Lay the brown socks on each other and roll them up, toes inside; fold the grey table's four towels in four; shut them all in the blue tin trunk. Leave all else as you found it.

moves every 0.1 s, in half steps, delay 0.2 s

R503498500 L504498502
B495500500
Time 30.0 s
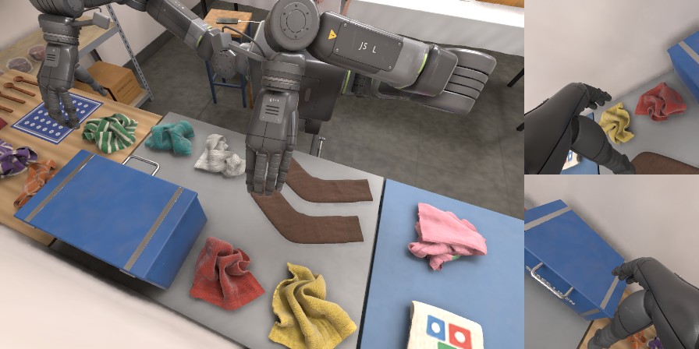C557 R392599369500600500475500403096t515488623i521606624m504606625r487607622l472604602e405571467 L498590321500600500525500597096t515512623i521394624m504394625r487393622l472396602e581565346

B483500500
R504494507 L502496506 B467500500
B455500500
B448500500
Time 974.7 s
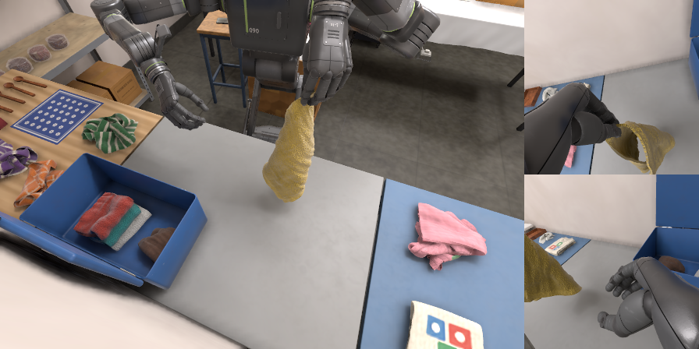C557 R456615380576564493491500400033t515523624i521571625m504570625r488572621l472573610e375593472 L519578353486599504492495600000t514460626i517446626m503449627r487453622l472451609e585572404

R505500503499504498500 L500500503501494502500
R510504505499510498500 L498500501503488503500e496492501
R512506505497514497500 L498502501503482503500e498480504
R515506505497516497500 L497502503504478505500
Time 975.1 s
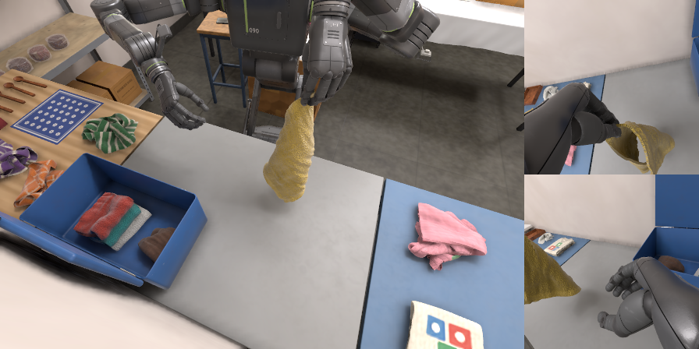C557 R456615380576564492489500401033t515523624i521571625m504570625r488572621l472573610e375593472 L519578353485599504490494599000t514460626i517446626m503449627r487453622l472451609e584572404

R517508507498516494500 L497504503504476505500e494484502
R519508507498516494500 L496504501504476505500e493478504
R518508508496516495500 L497504500504476505500e494474505
R518508508497518497500 L496504501504476505500e495474507
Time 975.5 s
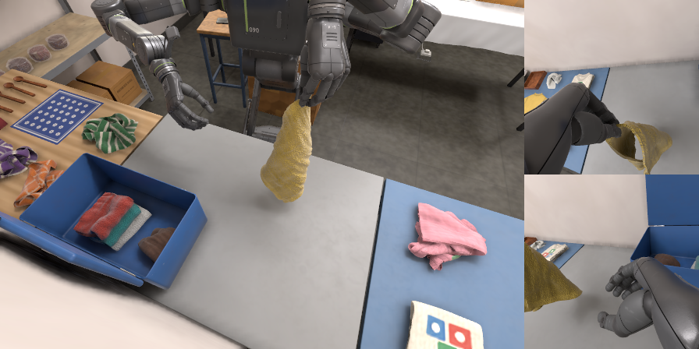C557 R459617381577562483479499402033t515523624i521571625m504570625r488572621l472573610e375594472 L518579353482598505476491597000t514460626i517446626m503449627r487453622l472451609e584569404

R518506506499518496500 L497502503504476505500e492472507
R518506506498518494500 L497504503505476503500e490474506
R518508506496516495500e508520488 L496504501505476503500
R518508506496516495500 L496504501504474505500e486482502
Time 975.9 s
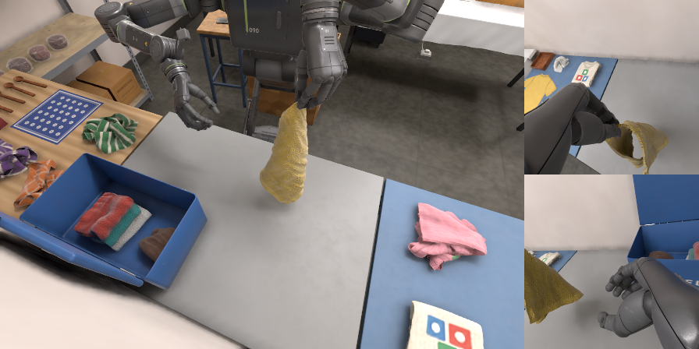C557 R462619381576559472467498406033t515523624i521571625m504570625r488572621l472573610e376599471 L517581353478598504460488591000t514460626i517446626m503449627r487453622l472451609e583564406

R518508506497518497500 L496504501504474505500e488478505
R519508507499518496500 L497502503504476505500e488472508
R518508508498518494500 L497504503504476505500e487478506
R519508507496516495500 L497502503504476505500
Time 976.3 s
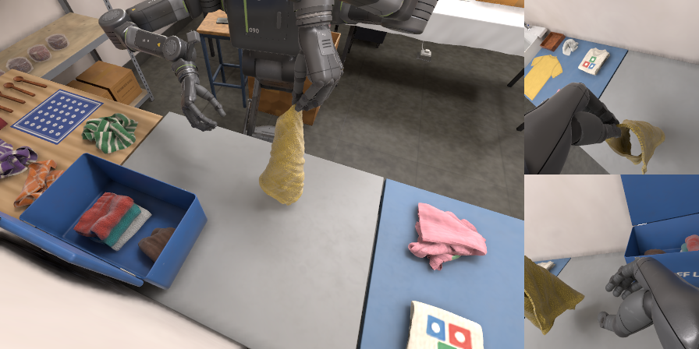C557 R466621382574556462456497410033t515523624i521571625m504570625r488572621l472573610e378603469 L516582353475597503445483582000t514460626i517446626m503449627r487453622l472451609e580559407

R519508507496516495500 L496504501504476505500e484484503
R518508506499516496500 L496504501504476505500e485482505
R519508507499518496500 L497504503505474506500
R519508507496518495500 L497504503505476506500e481482503
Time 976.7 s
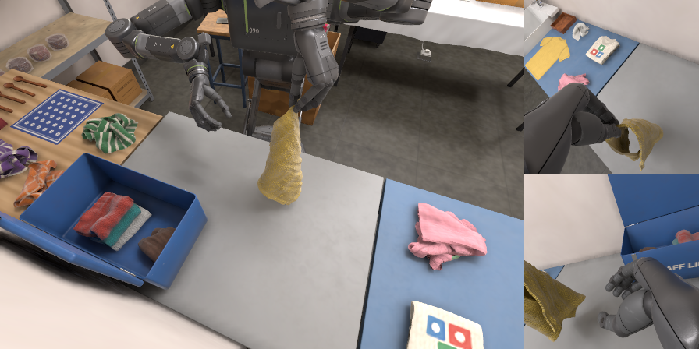C557 R469623382570552451444497417033t515523624i521571625m504570625r488572621l472573610e383610464 L515583352471596501432479570000t513460626i517446626m503449627r487453622l472451609e577555408

R518508506496518495500 L496504501504476505500
R518508506496516495500 L496502501504476505500e481486503
R519506507496516495500 L495504504505476503500
R519508507499518496500 L497502503505476503500e481488503
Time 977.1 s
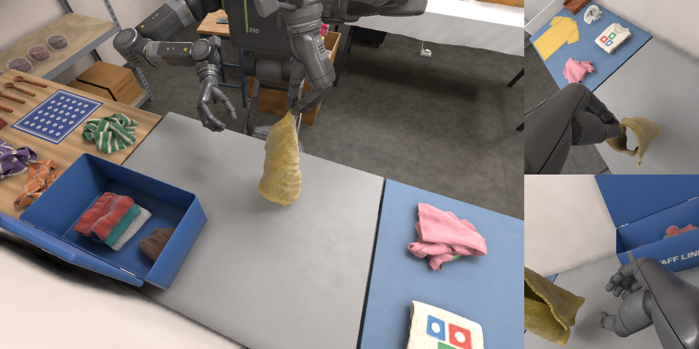C557 R473624383565549442434498425033t515523624i521571625m504570625r488572621l472573610e388616459 L514585352468595499421474556000t513460626i517446626m503449627r487453622l472451609e574552408

R518508506499518496500 L497504503504476505500e480482504
R518508506499516496500 L496502501504476505500
R515506505497514497500 L497504503504478505500
R512504505497512497500 L497502503503484503500
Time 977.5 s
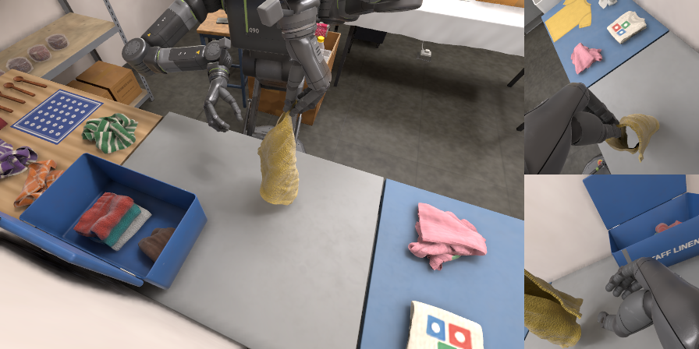C557 R476626384560546435427499432033t515523624i521571625m504570625r488572621l472573610e393621456 L513586352466594497415470543000t513460626i517446626m503449627r487453622l472451609e571550409

R508502503 L498500501501490502500
R505500503499504498500
L500498503
R500498503500500500500
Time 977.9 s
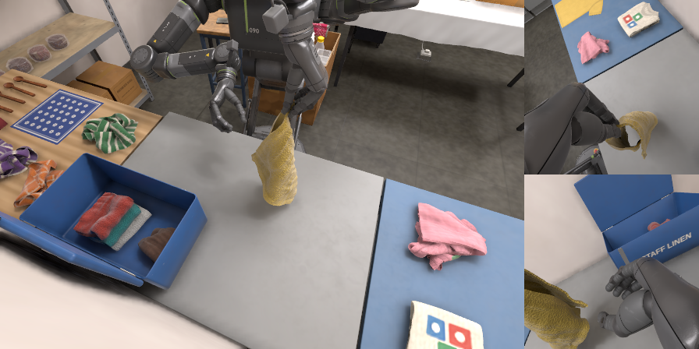C557 R478627384555544429421500438033t515523624i521571625m504570625r488572621l472573610e398624453 L512586352464593494411468532000t513460626i517446626m503449627r487453622l472451609e569550409

hold
hold
hold
hold
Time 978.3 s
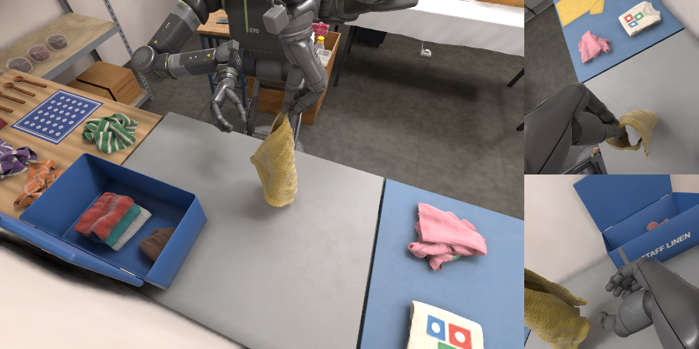C557 R478627384555544429421500439033t515523624i521571625m504570625r488572621l472573610e399625453 L512586352464593494411467531000t513460626i517446626m503449627r487453622l472451609e569550409

hold
hold
hold
hold
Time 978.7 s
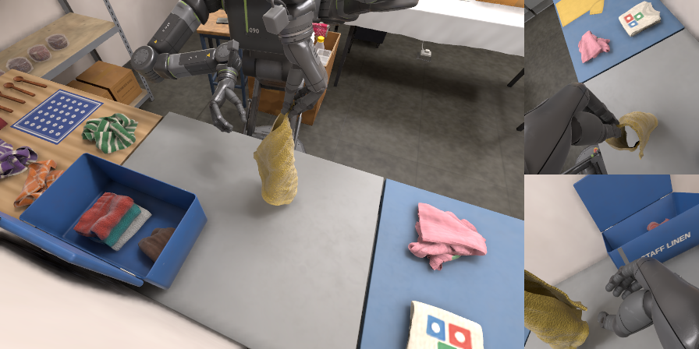C557 R478627384555544429421500439033t515523624i521571625m504570625r488572621l472573610e399625453 L512587352464593494411467531000t513460626i517446626m503449627r487453622l472451609e569550408

hold
hold
hold
hold
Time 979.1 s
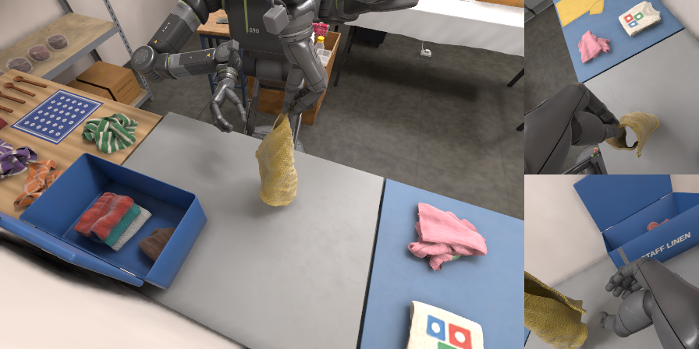C557 R478627384555544429421500439033t515523624i521571625m504570625r488572621l472573610e399625453 L512587352464593494411467531000t513460626i517446626m503449627r487453622l472451609e569550408

hold
hold
hold
R501498502
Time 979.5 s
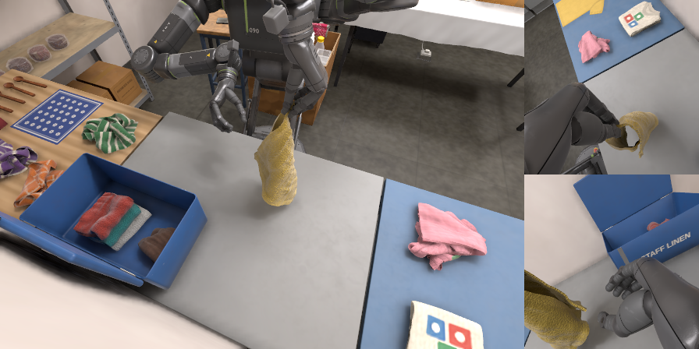C557 R478627384555544429421500439033t515523624i521571625m504570625r488572621l472573610e399625453 L512587352464593494411467531000t513460626i517446626m503449627r487453622l472451609e569550408

hold
hold
hold
hold
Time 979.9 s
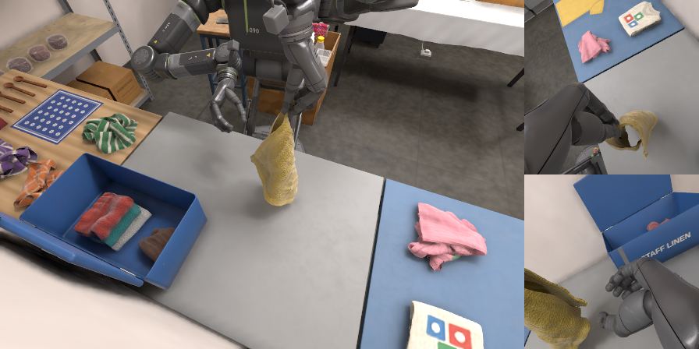C557 R478627384555544429421500439033t515523624i521571625m504570625r488572621l472573610e399625453 L512587352464593494411468531000t513460626i517446626m503449627r487453622l472451609e569550408

hold
hold
hold
hold
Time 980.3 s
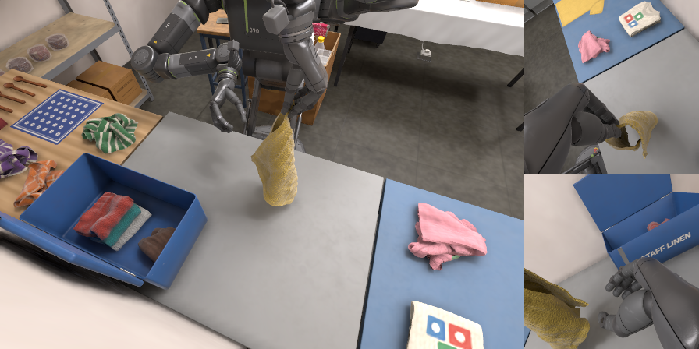C557 R478627384555544429421500439033t515523624i521571625m504570625r488572621l472573610e399625453 L512587352464593494411468531000t513460626i517446626m503449627r487453622l472451609e569550408

hold
hold
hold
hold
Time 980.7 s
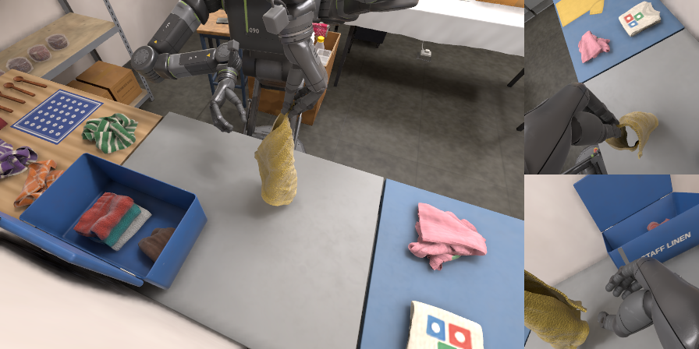C557 R478627384555544429421500439033t515523624i521571625m504570625r488572621l472573610e399625453 L512587352464593494411468531000t513460626i517446626m503449627r487453622l472451609e569550408

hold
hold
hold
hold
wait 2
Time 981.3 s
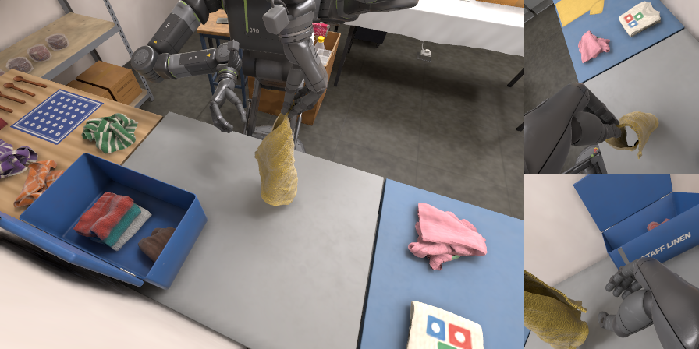C557 R478627384555544429421500439033t515523624i521571625m504570625r488572621l472573610e399625453 L512587352464593494411468531000t513460626i517446626m503449627r487453622l472451609e569550408

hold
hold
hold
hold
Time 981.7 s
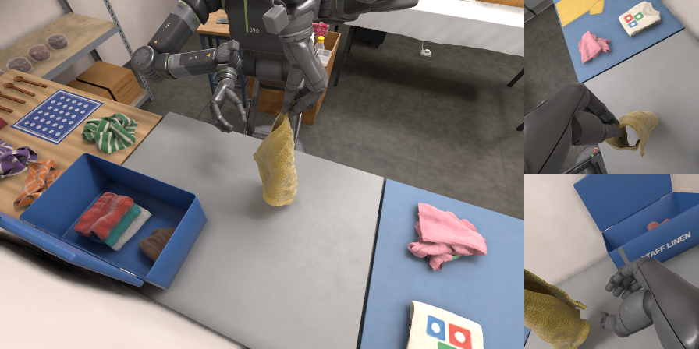C557 R478627384555544429421500439033t515523624i521571625m504570625r488572621l472573610e399625453 L512587352464593494411468531000t513460626i517446626m503449627r487453622l472451609e569550408

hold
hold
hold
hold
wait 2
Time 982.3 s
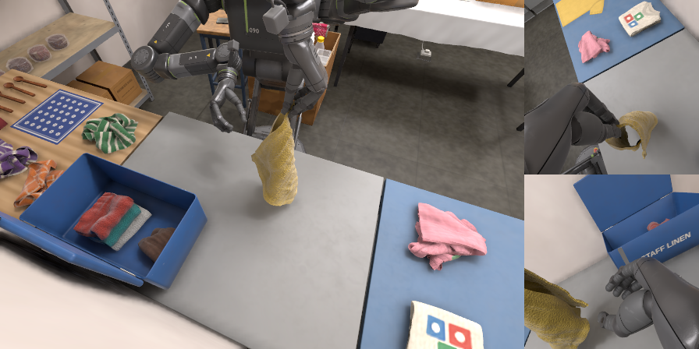C557 R478627384555544429421500439033t515523624i521571625m504570625r488572621l472573610e399625453 L512587352464593494411468531000t513460626i517446626m503449627r487453622l472451609e569550408

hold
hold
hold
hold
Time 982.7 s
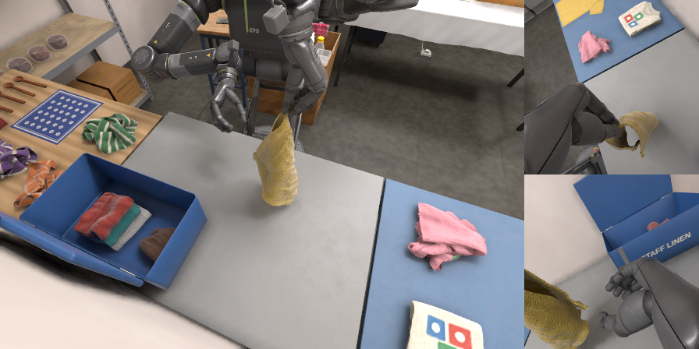C557 R478627384555544429421500439033t515523624i521571625m504570625r488572621l472573610e399625453 L512587352464593494411468531000t513460626i517446626m503449627r487453622l472451609e569550408

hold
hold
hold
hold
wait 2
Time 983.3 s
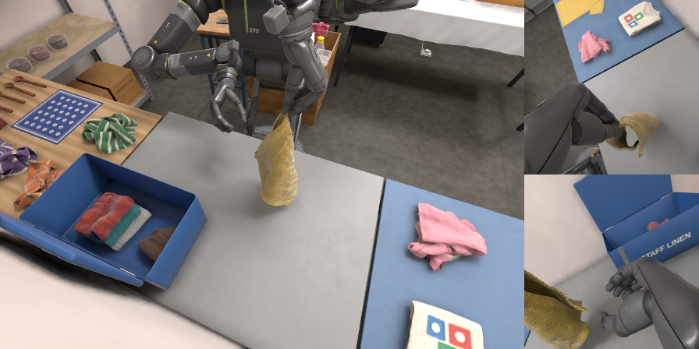C557 R478627384555544429421500439033t515523624i521571625m504570625r488572621l472573610e399625453 L512587352464593494411468531000t513460626i517446626m503449627r487453622l472451609e569550408

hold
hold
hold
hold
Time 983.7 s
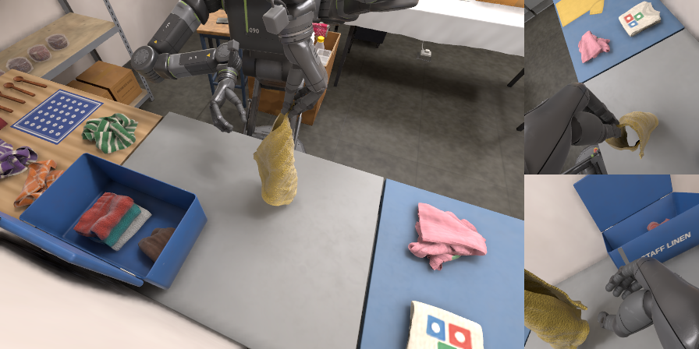C557 R478627384555544429421500439033t515523624i521571625m504570625r488572621l472573610e399625453 L512587352464593494411468531000t513460626i517446626m503449627r487453622l472451609e569550408

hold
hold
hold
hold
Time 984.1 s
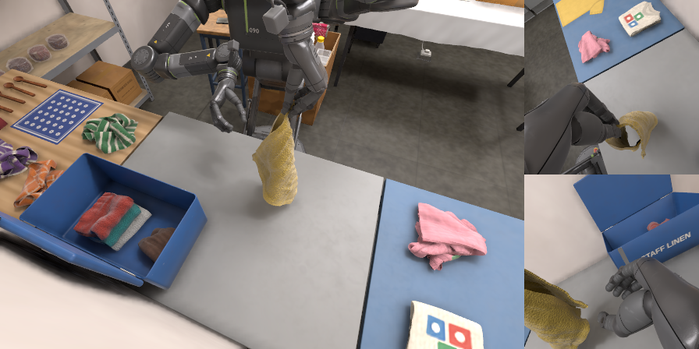C557 R478627384555544429421500439033t515523624i521571625m504570625r488572621l472573610e399625453 L512587352464593494411468531000t513460626i517446626m503449627r487453622l472451609e569550408

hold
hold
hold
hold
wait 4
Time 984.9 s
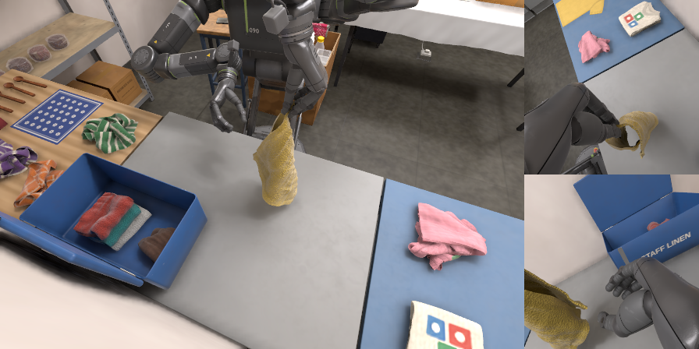C557 R478627384555544429421500439033t515523624i521571625m504570625r488572621l472573610e399625453 L512587352464593494411468531000t513460626i517446626m503449627r487453622l472451609e569550408

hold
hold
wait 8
R506500492
R514504480
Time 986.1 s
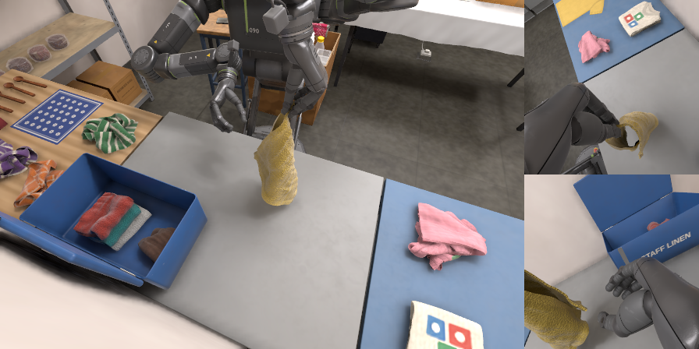C557 R478627384555544429421500439033t515523624i521571625m504570625r488572621l472573610e399625453 L512587352464593494411468531000t513460626i517446626m503449627r487453622l472451609e569550408

R523506462500502500500e526498475
R531510450e536498469
R534510447e541500468
R532512451500502500500e540504473
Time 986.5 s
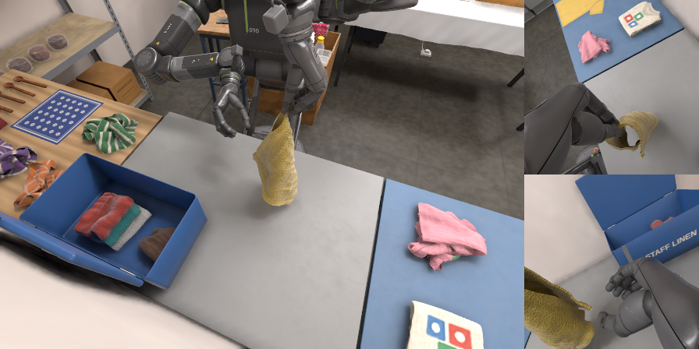C557 R481629378555544429421500439033t515523624i521571625m504570625r488572621l472573610e402625450 L512586352464593494411468531000t513460626i517446626m503449627r487453622l472451609e569550408

R527514458e536504477
R524514466
R521516472
R522516473
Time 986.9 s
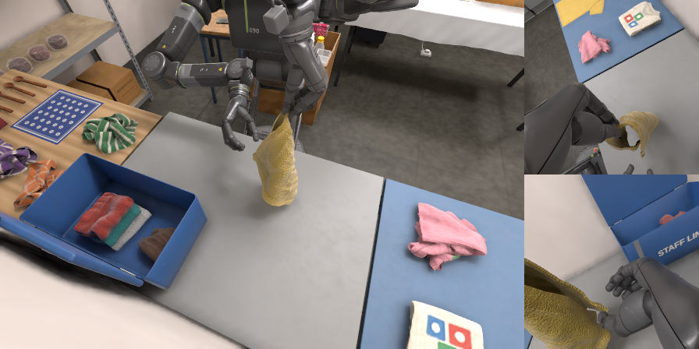C557 R488632368554544428420500440033t515523624i521571625m504570625r488572621l472573610e411626444 L512587352464593494411467531000t513460626i517446626m503449627r487453622l472451609e569550408

R522516473
R522514476
R516510481
R510508487
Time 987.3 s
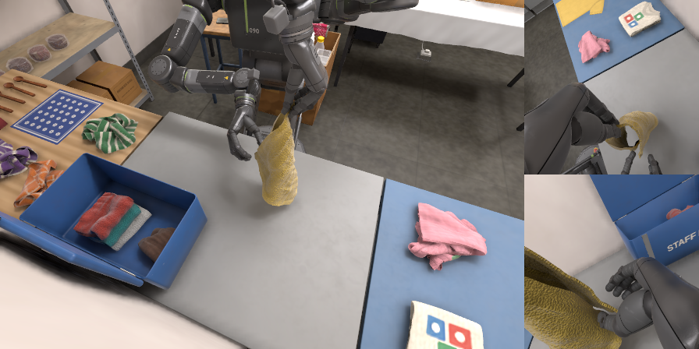C557 R493636362554544428420500440033t515523624i521571625m504570625r488572621l472573610e417627441 L512587352464593494411467531000t513460626i517446626m503449627r487453622l472451609e569550409

hold
hold
hold
hold
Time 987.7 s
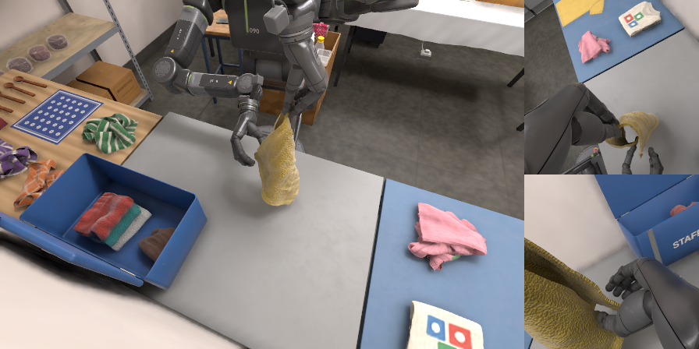C557 R494637360554544428420500440033t515523624i521571625m504570625r488572621l472573610e418628441 L512587352464593494411467531000t513460626i517446626m503449627r487453622l472451609e569550409

hold
hold
R497496503
hold
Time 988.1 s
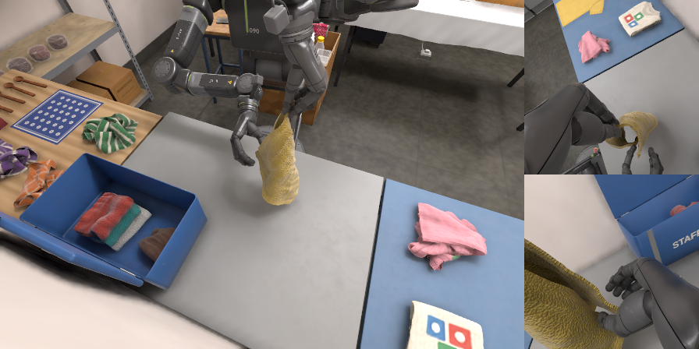C557 R494637360554544428420500440033t515523624i521571625m504570625r488572621l472573610e418628441 L512587352464593494411467531000t513460626i517446626m503449627r487453622l472451609e569550409

hold
hold
Ri500499500
Rt500505500i500495500m500495500r500495500l500496500
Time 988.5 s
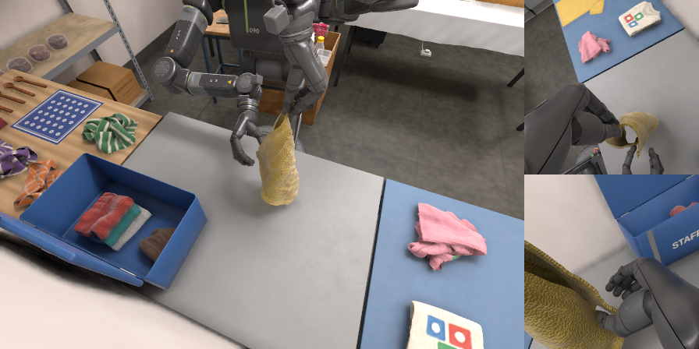C557 R494637360554544428420500440033t515523624i521571625m504570625r488572621l472573610e418628441 L512587352464593494411467531000t513460626i517446626m503449627r487453622l472451609e569550409

R500498503i500495500
Rt500505500i500495500m500495500r500495500l500495500
Rt500504500i500495500m500495500r500495500l500495500
Rt500504500i500495500m500495500r500495500l500494500
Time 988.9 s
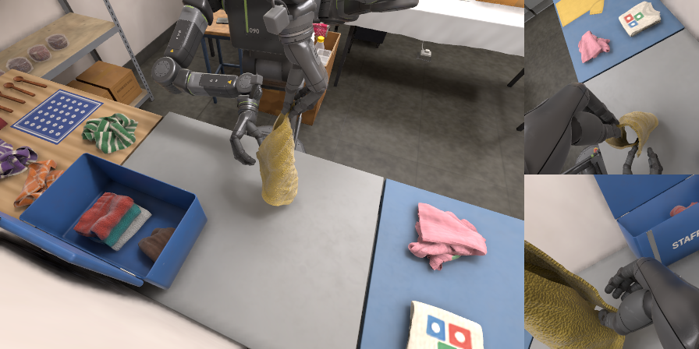C557 R494637360554544428420500440024t515527624i521566625m504566625r488567621l472570610e418628441 L512587352464593494411467531000t513460626i517446626m503449627r487453622l472451609e569550409

Rt500504500i500494500m500495500r500495500l500494500
Rt500504500i500494500m500495500r500495500l500494500
Rt500504500i500494500m500495500r500495500l500494500
Rt500504500i500494500m500495500r500495500l500494499
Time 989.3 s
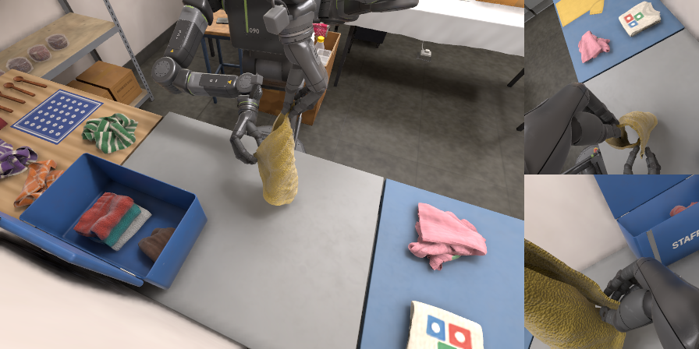C557 R494637360554544428420500440011t515533624i521559626m504559625r488560622l472561610e418628441 L512587352464593494411467531000t513460626i517446626m503449627r487453622l472451609e569550409

Rt500504500i500494500m500495500r500495500l500493499
Rt500505500i500494499m500495500r500495500l500494500
Rt500505500i500493498m500495500r500495500l501495500
Rt500507499m500494499r500495500l501496500
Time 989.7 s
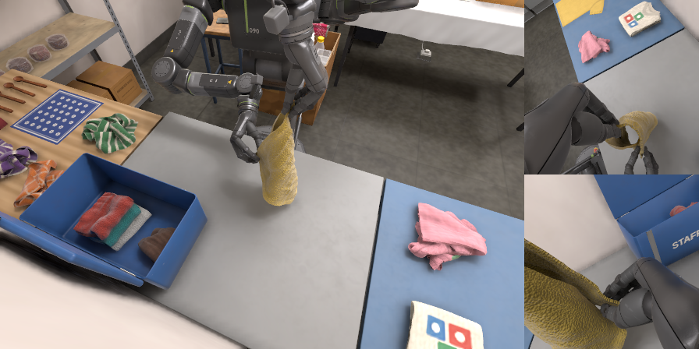C557 R494637360554544428420500440002t515536625i521553626m504553626r488554622l472553609e418628441 L512587352464593494411467531000t513460626i517446626m503449627r487453622l472451609e569550409

Rt500505499i499496499m500498499r500495500
Rt501514495i499492497m500496497
Rt502522492i498487495m501494497
Rt503526489i498485494m501492496
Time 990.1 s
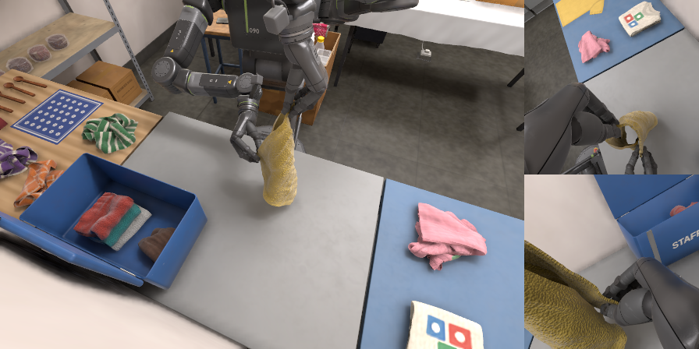C557 R494637360554544428420500440000t515536625i521552626m504551626r487548622l473549609e418628441 L512587352464593494411467531000t513460626i517446626m503449627r487453622l472451609e569550409

hold
R500498503t503526490
hold
R503498503
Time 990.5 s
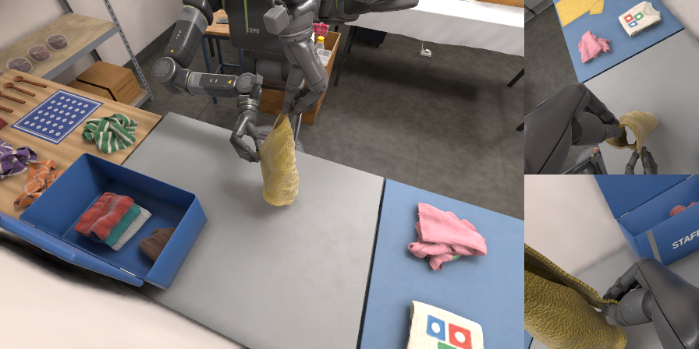C557 R494637360554544428420500440000t514537625i518551626m504551625r488547622l473549609e418628441 L512587352464593494411467531000t513460626i517446626m503449627r487453622l472451609e569550409

Re500494497
hold
hold
hold
